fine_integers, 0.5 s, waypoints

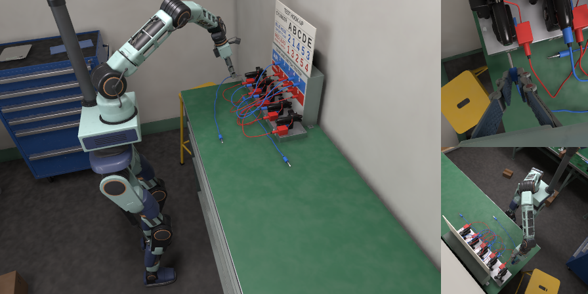R 602 369 952, 29 0 -96, 1 -100 1, 13. Base. Camera 203 -1167 1772, 15 75 -64, 97 -24 -6
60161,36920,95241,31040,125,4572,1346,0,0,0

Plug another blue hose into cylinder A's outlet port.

60488,36941,94628,31059,76,4696,0,-10,-2,1
